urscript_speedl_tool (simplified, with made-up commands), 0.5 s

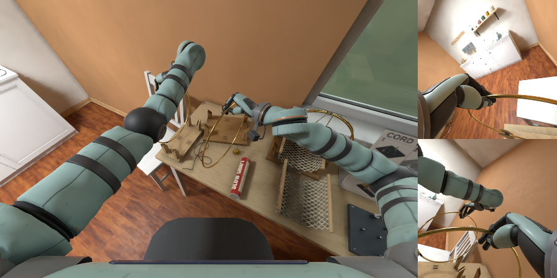R 51 330 367, -57 75 34, -33 -58 74, 0, tips 12 51 98, 18 35 103, 4 32 100. L -183 370 526, -17 98 12, 98 16 11, 0, tips 9 -42 103, 18 -41 105, 4 -45 107. Base. Head 0 50. Camera 1456, 0 80 61, 100 0 0

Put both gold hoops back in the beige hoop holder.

right: speedl(in_tool([0.000, 0.000, 0.000, 0.00, 0.00, 0.00]), a=5)
right: rq_move(255)
right: set_thumb([0.000, 0.000, 0.000])
right: set_index([0.000, 0.000, 0.000])
right: set_middle([0.000, 0.000, 0.000])
left: speedl(in_tool([-0.002, 0.004, 0.019, 0.00, 0.00, 0.00]), a=5)
left: rq_move(255)
left: set_thumb([0.000, 0.000, 0.000])
left: set_index([0.000, 0.000, 0.000])
left: set_middle([0.000, 0.000, 0.000])
set_base([0.000, 0.000, 0.000])
set_head([0.00, 0.00])
